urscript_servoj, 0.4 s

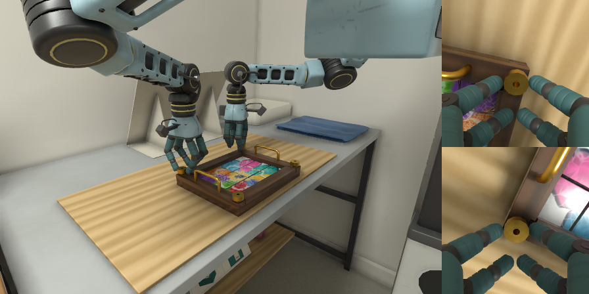R joints 36 28 -58 95 -136 93 117, 435 -112 57, 0 0 -100, -43 90 0, 25, tips 18 -20 130, 19 21 131, -19 9 127, -19 -9 127. L joints 66 33 -96 98 -114 74 81, 421 102 58, 0 0 -100, 98 21 0, 25, tips 19 21 131, 19 -21 131, -19 -10 127, -19 9 127. Torso joints 789. Base. Camera -76 490 332, 65 -68 -34, -72 -69 -1
servoj([0.6298, 0.4817, -1.0157, 1.6648, -2.3704, 1.6305, 2.0399]) # right
rq_move(198) # right
set_thumb([0.018, -0.020, 0.130]) # right
set_index([0.019, 0.021, 0.131]) # right
set_middle([-0.019, 0.009, 0.127]) # right
set_ring([-0.019, -0.009, 0.127]) # right
servoj([1.1435, 0.5810, -1.6775, 1.7114, -1.9883, 1.2958, 1.4214]) # left
rq_move(197) # left
set_thumb([0.019, 0.021, 0.131]) # left
set_index([0.019, -0.021, 0.131]) # left
set_middle([-0.019, -0.010, 0.127]) # left
set_ring([-0.019, 0.009, 0.127]) # left
set_torso([0.789])
set_base([0.000, 0.000, 0.0000])

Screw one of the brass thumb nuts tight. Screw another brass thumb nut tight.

servoj([0.7516, 0.5382, -1.2022, 1.7115, -2.2572, 1.5577, 1.1919]) # right
rq_move(201) # right
set_thumb([0.018, -0.020, 0.131]) # right
set_index([0.019, 0.020, 0.131]) # right
set_middle([-0.019, 0.019, 0.130]) # right
set_ring([-0.019, -0.019, 0.130]) # right
servoj([1.0648, 0.6014, -1.5614, 1.6707, -2.0203, 1.3431, 2.3847]) # left
rq_move(200) # left
set_thumb([0.020, 0.021, 0.131]) # left
set_index([0.019, -0.021, 0.132]) # left
set_middle([-0.019, -0.019, 0.130]) # left
set_ring([-0.019, 0.018, 0.130]) # left
